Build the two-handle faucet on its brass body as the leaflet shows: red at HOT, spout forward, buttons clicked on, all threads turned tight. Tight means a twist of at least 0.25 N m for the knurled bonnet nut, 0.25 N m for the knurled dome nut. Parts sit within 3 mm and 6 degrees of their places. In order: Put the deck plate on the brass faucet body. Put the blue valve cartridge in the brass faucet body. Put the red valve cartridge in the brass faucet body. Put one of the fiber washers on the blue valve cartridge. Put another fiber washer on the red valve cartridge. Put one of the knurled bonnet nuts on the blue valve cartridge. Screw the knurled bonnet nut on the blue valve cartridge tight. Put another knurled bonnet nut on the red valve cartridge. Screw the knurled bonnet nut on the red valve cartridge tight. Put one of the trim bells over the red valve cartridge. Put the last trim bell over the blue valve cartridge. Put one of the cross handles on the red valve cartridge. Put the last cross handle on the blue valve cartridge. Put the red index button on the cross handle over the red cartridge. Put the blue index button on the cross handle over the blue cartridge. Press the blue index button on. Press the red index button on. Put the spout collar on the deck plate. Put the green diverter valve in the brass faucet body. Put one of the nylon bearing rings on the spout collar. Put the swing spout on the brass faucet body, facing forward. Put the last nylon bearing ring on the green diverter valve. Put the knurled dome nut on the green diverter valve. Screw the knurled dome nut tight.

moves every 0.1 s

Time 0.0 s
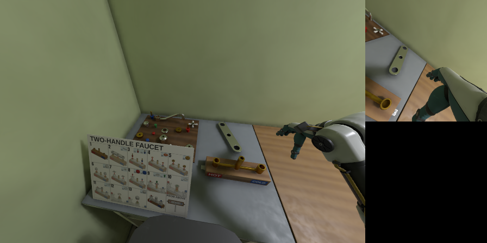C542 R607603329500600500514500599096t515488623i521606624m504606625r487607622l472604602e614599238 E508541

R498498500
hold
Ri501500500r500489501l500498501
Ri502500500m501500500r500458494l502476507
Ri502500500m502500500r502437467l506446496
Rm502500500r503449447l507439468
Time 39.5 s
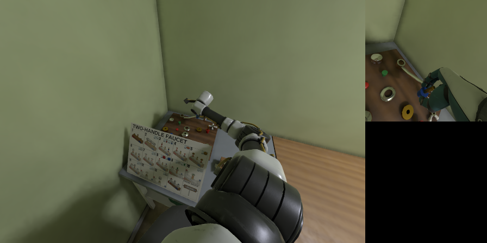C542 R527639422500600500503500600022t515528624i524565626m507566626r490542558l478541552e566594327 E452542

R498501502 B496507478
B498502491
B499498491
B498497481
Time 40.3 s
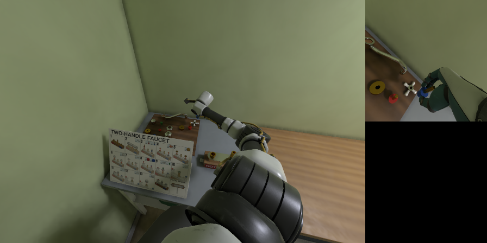C542 R528640421500600500503500600022t515528624i524565626m507566626r490542558l478541552e567594325 E452542

B492493434
B491492429
B491492425
B491492424
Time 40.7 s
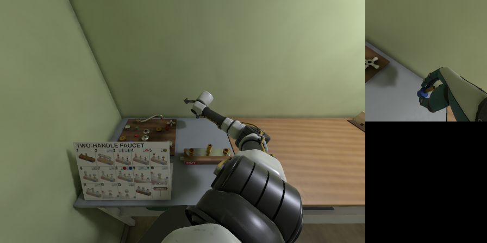C542 R527640422500600500503500600022t515528624i524565626m507566626r490542558l478541552e567594325 E452542

B490492423
B490492425
B491492427
Rt501505499m500497498r500500501l501500501 B492492432
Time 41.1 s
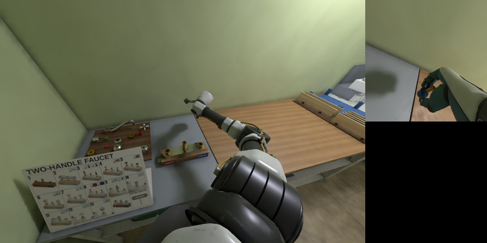C542 R527640422499600500503500600022t515528624i524565626m507566626r490542558l478541552e566594325 E452542

R499498499 B492493438
B493494447
B495495456
B496496465
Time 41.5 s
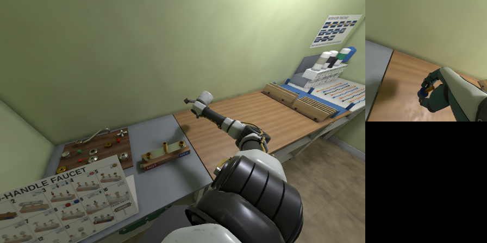C542 R527640422499600500503500600022t515528624i524565626m507565625r490542559l478541553e566594325 E452542

B497498476
B498499488
hold
hold
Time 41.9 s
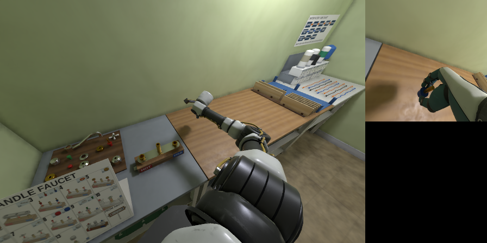C542 R527640422499600500503500600022t515528624i524565626m507565625r490542559l478541553e567594326 E452542

hold
hold
hold
hold
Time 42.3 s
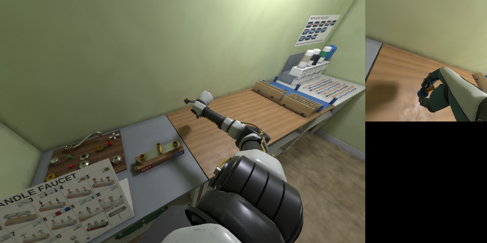C542 R527640422500600500503500600022t515528624i524565626m507565625r490542559l478541553e567594325 E452542

R494492494
R486486488500501500500
R475486477500502500500
R466490466500503500500
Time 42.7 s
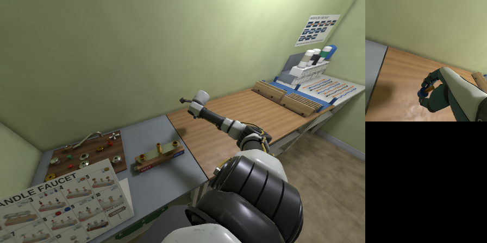C542 R519636415500600500505500600022t515528624i524565626m507565625r490542559l478541553e568594325 E452542

R462494457500503500500
R463497454500503500500t500507498i499496498r500500499
R465499452t501508498m500497499l500500499
R466501450499502500500i499495499r500501498l500501498
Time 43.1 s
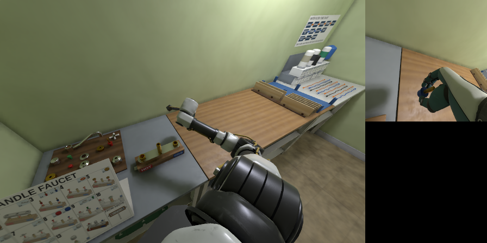C542 R504635395500600501509499600021t515528624i524565625m507565625r490542558l478541553e563605319 E452542

R468503449499503499500i499496499
R470504449r500501498
R473505451500502500500t500508498
R476507455
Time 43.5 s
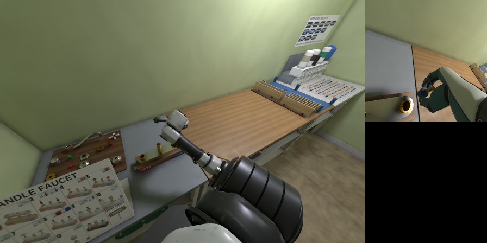C542 R493637376500600501512499599021t515528624i523565625m507565625r490543556l478542551e545626304 E452542

R483509469499501500500
R490510482
R496507492t501507498
Rt500505499i500497500m500498500r500500501
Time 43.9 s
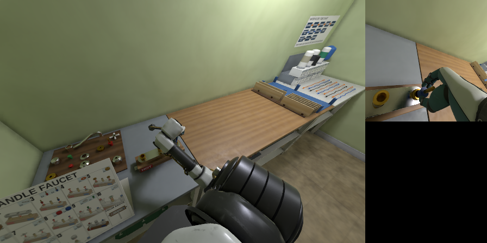C542 R489641367500600500513500599021t515528624i523565625m507565625r490543556l478542551e536633294 E452542

Rl501499501
Rr500499502
hold
hold
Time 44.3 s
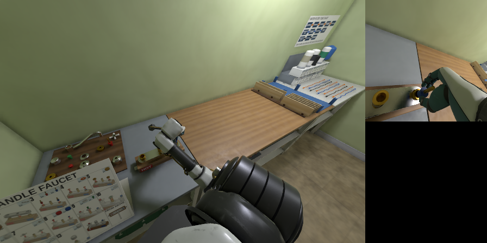C542 R489641367500600500513500599022t515528624i524565626m507566625r490542558l479541552e536633294 E452542

hold
hold
R499499500
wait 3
R499500500
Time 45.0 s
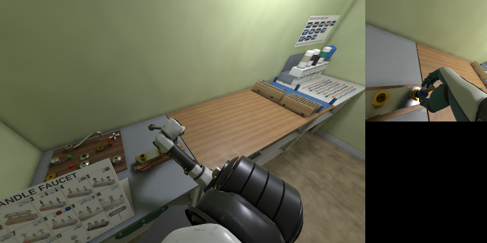C542 R489641367500600500513500599022t515528624i524565626m507566625r490542558l479541552e535633294 E452542

R498502500
R499503500
R499503499
R499504499
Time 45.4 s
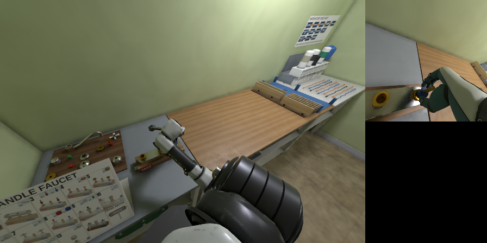C542 R488643367500600500513500599022t515528624i524565626m507566625r490542558l479541552e535633293 E452542

R499504499
hold
Rt502505499i499497499m500497499l500500501
hold
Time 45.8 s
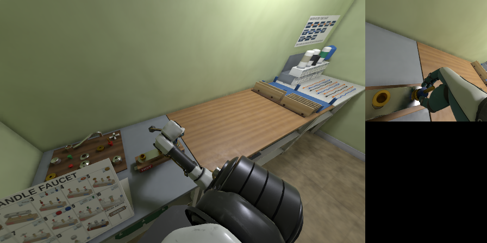C542 R488644367500600500513500599022t515528624i524565626m507566625r490542558l479541552e536633292 E452542

hold
R499503499
R499506499
R500507499
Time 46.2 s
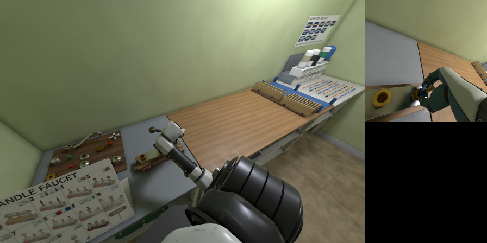C542 R488646367500600500513500599022t516528624i523565626m507565625r490542558l478541553e536633291 E452542

R500506499t500504499i500498499m500499499
Rt500501500i500499500m500499500
Rt500499500i500501500m500501500
Rt500497500i500503500m500503500
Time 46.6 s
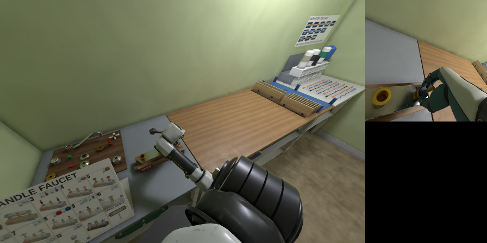C542 R489648367500600500513500599023t516527624i524565626m507565625r490542558l478541553e536633291 E452542

Rt500495500i500505500m500505500
R499499499
Rt500498500i500504500m500503500r500499503l500499502
R499499499500500499500t499499500r500499505l500499504
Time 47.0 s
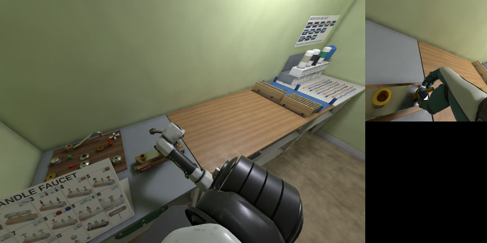C542 R488648367500600500513500599033t516523624i524570626m507570625r490542559l478541553e536633290 E452542

hold
Rr500499504l501499504
Rr500500502
Rr500500502
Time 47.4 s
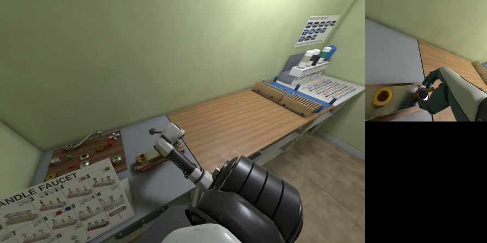C542 R488648367500600500513500599034t515522624i524572626m507571625r490541565l479539559e536634290 E452542

Rl500500501
R499497499
R499489499
R499480499t500497500i500503500m500504500
R499471500
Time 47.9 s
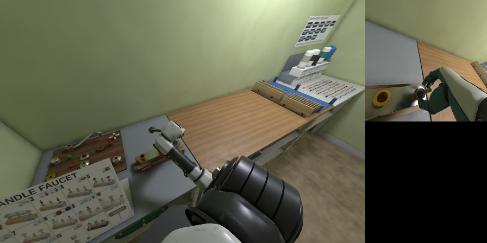C542 R488644367500600500513500599035t515522624i524572626m507572625r490541565l479539559e535633292 E452542

R498467501500499500500
R491472508500495500500
R483482516500490500500
R475495526500484500500
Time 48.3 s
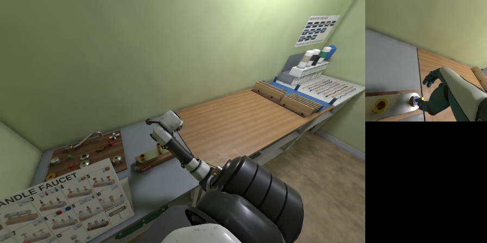C542 R485633371500600500505500600040t515519624i524574626m507575625r490541565l479539559e531630301 E452542

R468505534500479500500
R469512533500480500500
R472516529501482500500
R480515519501487501500
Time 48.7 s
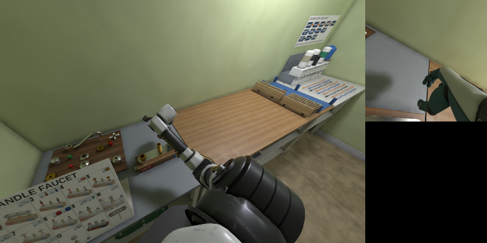C542 R472638385501600499476501597040t515519624i524575626m507575625r490541565l479539559e524626308 E452542

R488512510501493501500
R495506503501497501500
hold
hold
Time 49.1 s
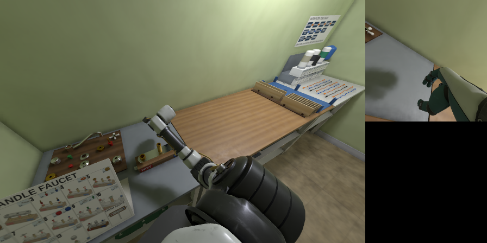C542 R469641388500600500469500595040t515519624i524575626m507575625r490541565l479539559e523626308 E452542

hold
hold
hold
B500500504
B501499515
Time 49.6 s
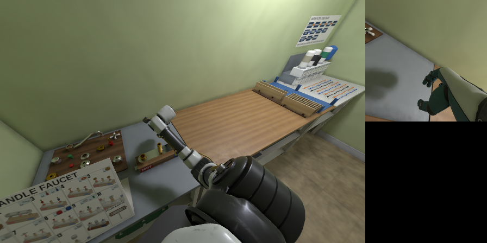C542 R469642388500600500470500595040t515519624i524575626m507575625r490541565l479539559e524626308 E452542

B502498531
B502498546
B502498557
B503497565
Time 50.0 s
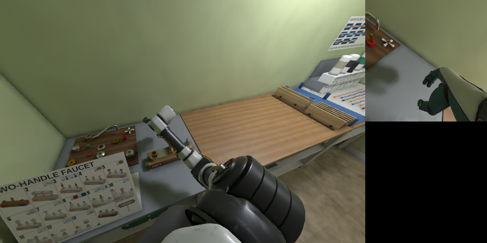C542 R469642388500600500470500595040t515519624i524575626m507575625r490541565l479539559e525626307 E452542

B503496569
B503497567
B503497561
B503498551
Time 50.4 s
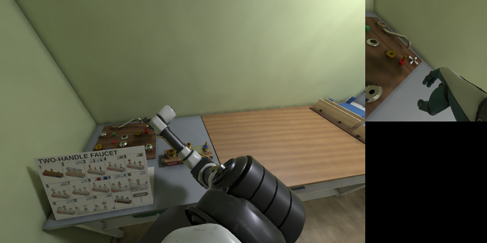C542 R469642388500600500470500595040t515519624i524575626m507575625r490541565l479539559e525626307 E452542

B502498539
B501499524
R501498498500500500500
hold
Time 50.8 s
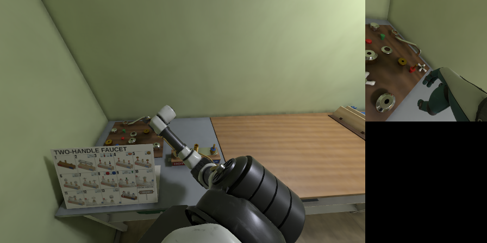C542 R469642388500600500470500595040t515519624i524575626m507575625r490541565l479539559e523626308 E452542

hold
hold
hold
R493495505500496500500
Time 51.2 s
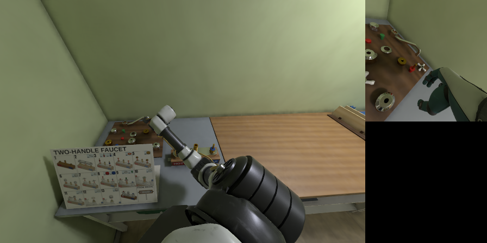C542 R469642389500600500469500595040t515519624i524575626m507575625r490541565l479539559e523626308 E452542

R485492513500491500500
R473497524500485500500
R464505532500479500500
R463511533501478500500
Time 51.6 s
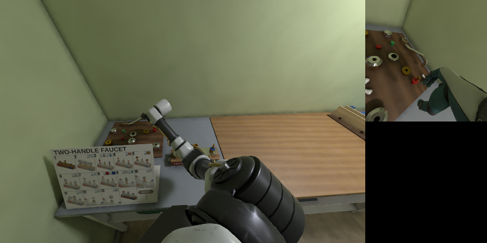C542 R457642400501600499446501584040t515519624i524575626m507575625r490541565l479539559e513620316 E452542

R465515532501479501500
R475516522501485501500
R486513511501492501500
R495507503501497500500
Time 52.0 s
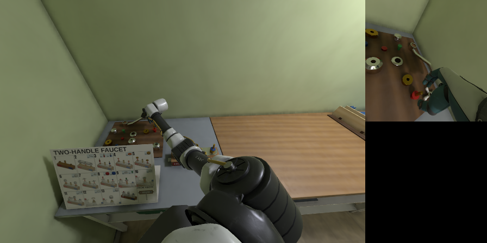C542 R448649408500600499431500573040t515519624i524575626m507575625r490541565l479539559e503611322 E452542

R499501500501499500500
hold
hold
hold
R501508498
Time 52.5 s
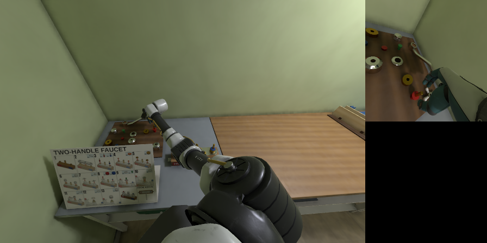C542 R447650409500600500431500572040t515519624i524575626m507575625r490541565l479539559e502610322 E452542

R501518498
R501523498
R500522498
R500518498
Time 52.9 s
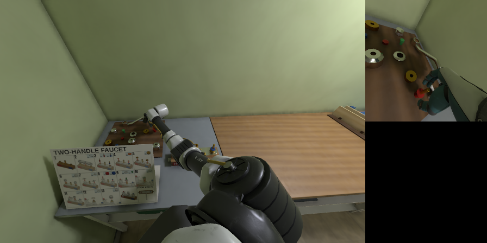C542 R448660409500600500431500572040t515519624i524575626m507575625r490541565l479539559e502611321 E452542

R500512498t500507500i500493500m500495500
R500504499t500512500i500488500m500488500
R500500499i500492500
Rt500504500i500494500m499495500
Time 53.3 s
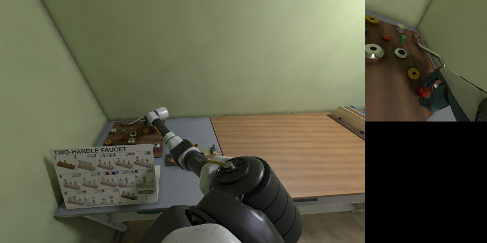C542 R448663409500600500431500572025t515527624i524566626m507567625r490541565l479539559e501611321 E452542

Ri500497499
Rt501506498i499495499m500498499r500500499l500500499
R501497498t501509497i499495498m500497498r500500497l501500497
R502490496500498500500
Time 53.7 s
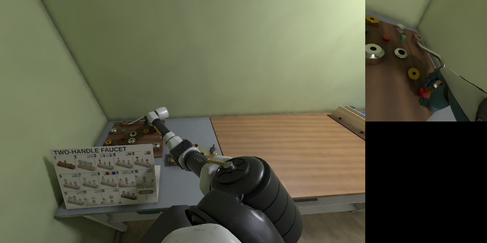C542 R448663409500600500431500572022t515528624i524564626m506565625r490541564l479539558e501611321 E452542

R505482493500494500500t501509498i499494499m500496499r500500497l501501497
R512479484500487500500r500500497l501501497
R519480476500479500500
R524480470500473500500r500500497l500500498
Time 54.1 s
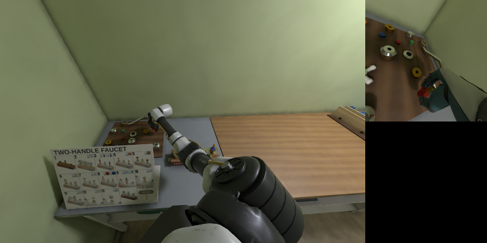C542 R453656403500600500418500558021t515528624i524564626m506565625r490541561l479540554e512615320 E452542

R525481467500471500500
R525483466499470500500t500509498r500501497l500500498
R526484466499470500500
R526485467499470500500
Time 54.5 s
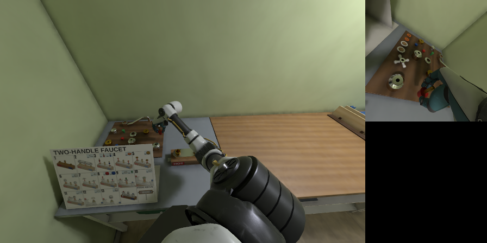C542 R463649389500600501402500518021t514528624i524564626m506565625r490541558l479540552e530616322 E452542

R526486467499469500500t501509498r499501498l500501499
R526486466499469500500
R526487466499470500500
R526488467499471500500
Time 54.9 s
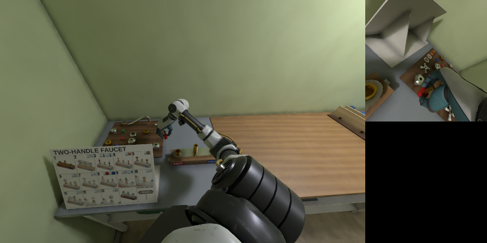C542 R475644375500600501404500472021t514528624i524564626m506565625r490542556l478541551e547610324 E452542

R526489467499470500500
R525490468499470500500
R525491468499471500500
R524493469499472500500
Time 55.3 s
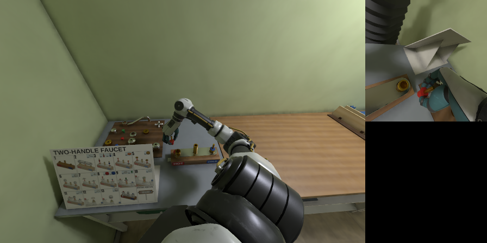C542 R486640361500600501425500433021t514528624i524564626m506565625r490542556l478541551e558602325 E452542

R522495472499475499500
R516500480499482499500
R509504488499489500500
R503504495499495500500
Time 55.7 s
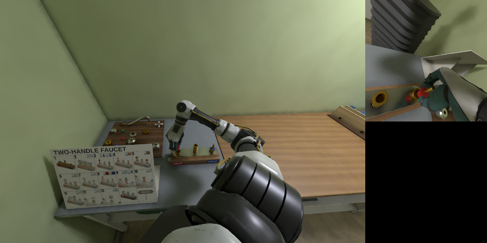C542 R493640353500600501446500416021t514528624i524564626m506565625r490542556l478541551e563599325 E452542

R500501498
hold
hold
hold
R499500499
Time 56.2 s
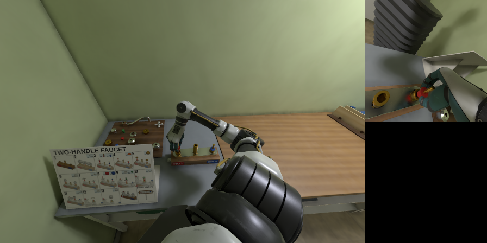C542 R493641352500600500448500415021t514528624i524564626m506565625r490542556l478541551e563599325 E452542

R499501498
R500502498
R500503499
R499504499
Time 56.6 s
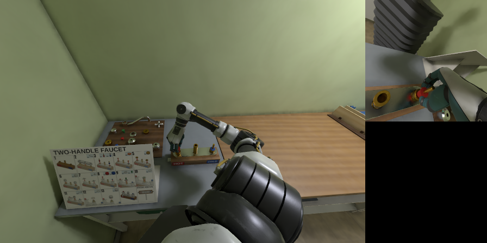C542 R493643352500600500448500415021t514528624i524564626m506565625r490542556l478541551e563600324 E452542

R499504499
hold
hold
hold
R499502499
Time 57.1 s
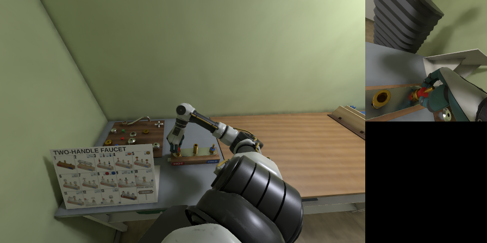C542 R493644352500600500448500415021t514528624i524564626m506565625r490542556l478541551e562601324 E452542

R499506499
R500508499t502509498r500501500l500501500
R500506499t502507499i500496499m500497499
Rt500502500i500499500m500499500
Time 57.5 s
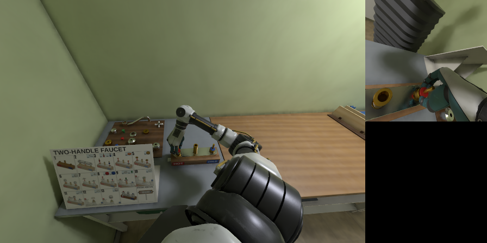C542 R493647352500600500448500415021t515528624i524564626m506565625r490543556l478542551e561604322 E452542

Rt499499500i500501500m500501500r500499500l500499500
Rt499497500i499503500m500504500
Rt500495500i499505500m500505500
R499499499t501494500i500508500m500506500r500498503l501500501
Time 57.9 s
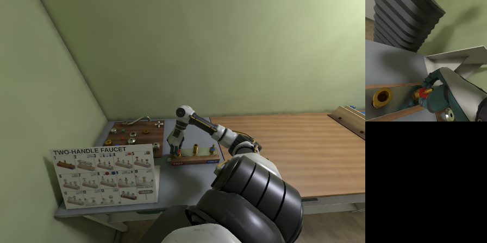C542 R493648352500600500448500415028t514525625i523567626m507568625r490542556l478541551e561604322 E452542

Rt501497500i500505499m500503500r500499506l501499505
Rr500499506
Rt500501500l500499503
Rr500500502l500500502
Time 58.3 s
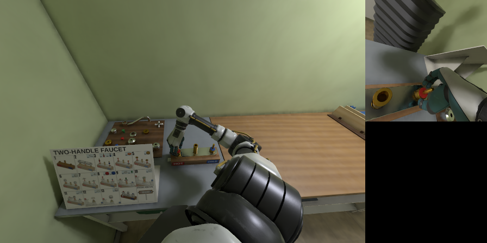C542 R493648352500600500448500415034t515522625i523572625m507571625r490540563l478540557e561604322 E452542

Rr500500502
Ri500499500r500500502l501500502
Rr500500502
R500497500r500500502l500500502
R500489499
R499480499t500498500i501502500m500502500l500500501
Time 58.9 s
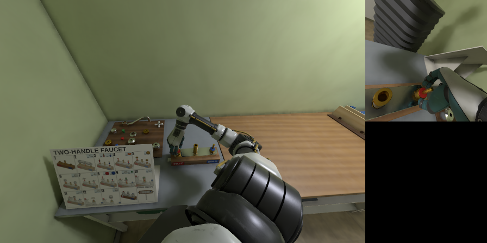C542 R493646352500600500448500415034t515522625i523571625m507571625r490540566l478540559e562602323 E452542

R499472499
R500467502500501500500i500502500
R501472511500505500500
R501482522500509500500
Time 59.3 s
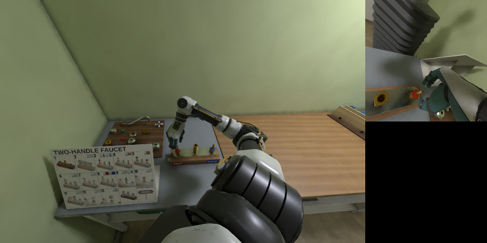C542 R493634354500600500445500416038t515521625i524573625m507573625r490540566l478540559e565593328 E452542

R503495536500514500500
R504506546500518500500
R504513545500518500500
R503516540500515500500
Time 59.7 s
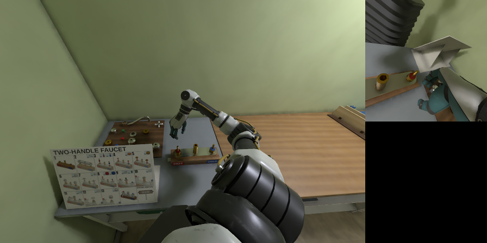C542 R495636372500600499427499432038t515520625i523573625m507573625r490540566l478540559e559595330 E452542

R502515527501511500500
R501512515501506500500
R500506505501503499500
R500501500
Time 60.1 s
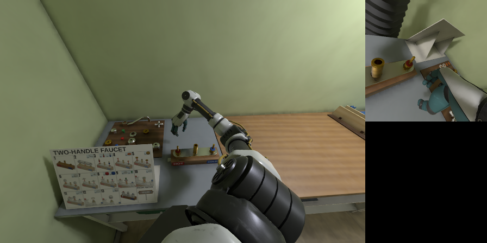C542 R496641380500600499420499440038t515520625i523573625m507573625r490540566l478540559e554599330 E452542

R500499498501500500500
hold
hold
B500500501
